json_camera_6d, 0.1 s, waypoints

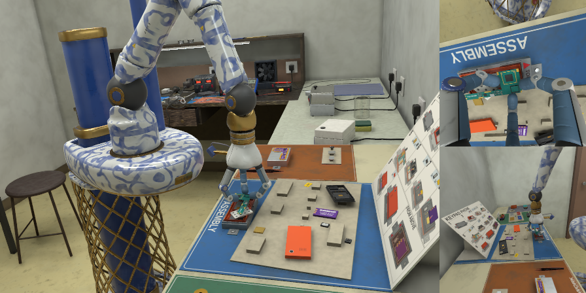R 67 129 962, 7 95 31, 84 -22 49, 31, tips 0 -31 133, 17 10 133, -16 9 132. Base. Camera 474, -10 -94 -32
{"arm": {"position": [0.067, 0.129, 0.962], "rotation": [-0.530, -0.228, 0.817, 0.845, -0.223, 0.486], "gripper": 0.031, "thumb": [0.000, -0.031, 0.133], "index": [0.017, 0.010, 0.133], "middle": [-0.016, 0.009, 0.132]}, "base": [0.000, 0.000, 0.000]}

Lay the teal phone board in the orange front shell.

{"arm": {"position": [0.069, 0.135, 0.964], "rotation": [-0.522, -0.231, 0.821, 0.851, -0.212, 0.481], "gripper": 0.016, "thumb": [0.000, -0.030, 0.132], "index": [0.014, 0.008, 0.131], "middle": [-0.014, 0.009, 0.131]}, "base": [0.001, 0.000, 0.000]}
